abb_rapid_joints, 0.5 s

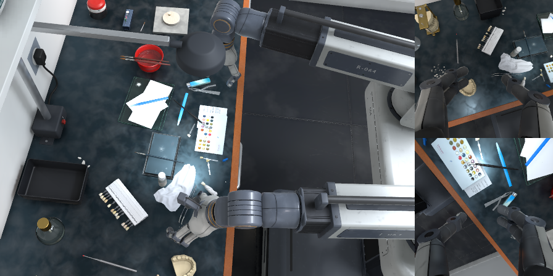R joints 12 89 109 0 -90 17, 566 -283 130, -1 0 -100, 87 -49 -1, 55, tips 0 -40 146, 12 32 147, -12 32 147. L joints 6 92 30 12 -64 62, 619 184 189, 50 -13 -86, -32 -95 -4, 59, tips 0 41 146, 12 -35 147, -12 -35 147. Torso joints 652. Camera 587 491 1180, -1 -47 -88, -99 -9 6
T_ROB_R: MoveAbsJ [12.3,89.3,109.3,0.0,-89.7,17.3], vmax, fine, tool0;
T_ROB_R: g_MoveTo 54.6;
T_ROB_R: Set_thumb [0.0,-40.1,145.6];
T_ROB_R: Set_index [11.5,31.6,146.6];
T_ROB_R: Set_middle [-11.5,31.6,146.6];
T_ROB_L: MoveAbsJ [6.0,92.3,29.6,11.9,-63.5,61.9], vmax, fine, tool0;
T_ROB_L: g_MoveTo 59.0;
T_ROB_L: Set_thumb [0.0,40.7,146.1];
T_ROB_L: Set_index [11.5,-35.4,146.9];
T_ROB_L: Set_middle [-11.5,-35.4,146.9];
Set_torso [651.5];

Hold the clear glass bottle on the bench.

T_ROB_R: MoveAbsJ [0.6,85.9,134.6,0.2,-85.7,82.1], vmax, fine, tool0;
T_ROB_R: g_MoveTo 31.7;
T_ROB_R: Set_thumb [0.0,-23.4,143.3];
T_ROB_R: Set_index [11.5,21.1,145.3];
T_ROB_R: Set_middle [-11.5,21.1,145.3];
T_ROB_L: MoveAbsJ [7.6,80.5,3.8,37.0,-44.8,34.5], vmax, fine, tool0;
T_ROB_L: g_MoveTo 46.1;
T_ROB_L: Set_thumb [0.0,34.4,146.1];
T_ROB_L: Set_index [11.5,-32.6,147.0];
T_ROB_L: Set_middle [-11.5,-32.6,147.0];
